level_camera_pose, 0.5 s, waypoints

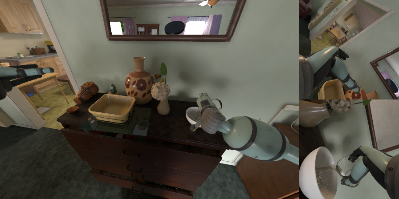R 309 332 439, 62 60 50, -20 -49 85, 70, tips 15 5 125, 21 89 126, 4 91 125, -12 87 122. L -348 93 321, 47 3 88, 88 -8 -47, 96, tips 15 12 123, 21 -106 124, 4 -106 125, -13 -107 122. Camera 457, 0 54 84, 100 0 0
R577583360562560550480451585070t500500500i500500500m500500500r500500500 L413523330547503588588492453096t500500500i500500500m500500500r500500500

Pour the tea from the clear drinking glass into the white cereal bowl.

R573582359575536555464453581055t500540493i499479499m500487499r501494500 L414523330
